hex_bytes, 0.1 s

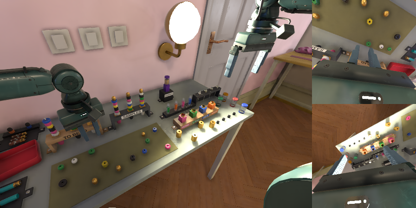R 303 177 436, 0 100 0, -96 0 -30, 110. L -220 347 298, 0 100 1, -77 1 -64, 27. Base. Camera 1208, 0 59 81, 100 0 0

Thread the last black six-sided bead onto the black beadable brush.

8008008008008008000008D876886D7EA81176FC06800800800
